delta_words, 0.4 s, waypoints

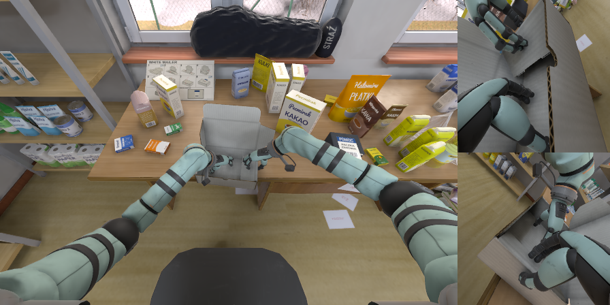R 105 574 357, -1 100 1, -99 -1 16, 28, tips 13 25 104, 17 65 106, 4 67 105. L -32 625 384, -8 98 17, -88 1 -48, 78, tips 9 6 104, 17 -87 105, 3 -83 105. Base. Head 0 48. Camera 1398, 0 80 60, 100 0 0

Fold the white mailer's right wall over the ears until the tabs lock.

R left 1 down 18 tipright 2 open 22t500482499i501507497m499503501 L left 2 down 11 tipnear 1 tipleft 1 open 2t504502500i501500501m500496501 B500500500
